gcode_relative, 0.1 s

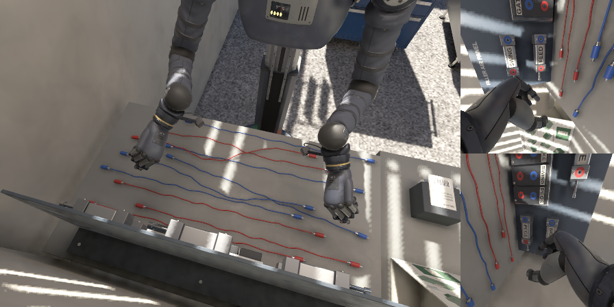R 507 -342 179, 24 -73 -64, 95 31 -1, 24, tips 15 17 125, 15 69 126, 6 44 74, -10 40 66, -22 39 60. L 512 270 144, 25 72 -64, -94 34 1, 24, tips 15 -17 125, 15 -68 126, 6 -44 75, -10 -40 67, -21 -39 60. Base. Camera 780 11 848, -46 -13 -88, -24 97 -1

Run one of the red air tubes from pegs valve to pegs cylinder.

T1 G91 G1 X6.1 Y-1.0 Z-8.2 A0.0 B0.0 C-1.2 S13.9
T1 M100 (thumb) -0.1 4.1 -0.1
T1 M100 (index) 0.0 -1.8 0.1
T2 G91 G1 X8.0 Y5.0 Z-5.6 A0.0 B-0.4 C0.9 S13.4
T2 M100 (thumb) -0.1 -3.1 -0.1
T2 M100 (index) 0.0 1.9 0.1
